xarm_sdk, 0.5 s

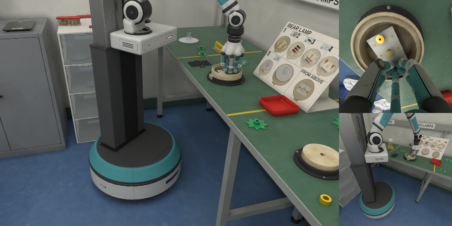R 541 118 854, 0 0 -100, 85 -53 0, 8, tips 0 -12 147, 12 -4 147, 7 10 147, -7 10 147, -11 -4 148. Base. Camera 1034 -1137 1387, -48 71 -51, 82 57 2
arm.set_servo_cartesian([540.7, 118.0, 854.2, 179.9, 0.0, 57.9])
arm.set_gripper_position(43)
arm.move_thumb(0.0, -11.9, 146.9)
arm.move_index(11.8, -3.9, 146.9)
arm.move_middle(7.2, 9.7, 147.0)
arm.move_ring(-7.1, 9.9, 147.2)
arm.move_little(-11.5, -3.7, 147.6)
base.move(0.0, 0.0, 0.0)

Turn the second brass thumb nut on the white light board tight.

arm.set_servo_cartesian([542.0, 120.3, 852.5, 180.0, 0.2, 74.9])
arm.set_gripper_position(29)
arm.move_thumb(0.0, -10.8, 147.1)
arm.move_index(10.6, -3.8, 146.2)
arm.move_middle(6.6, 9.2, 146.7)
arm.move_ring(-6.4, 8.7, 147.1)
arm.move_little(-10.3, -3.4, 147.1)
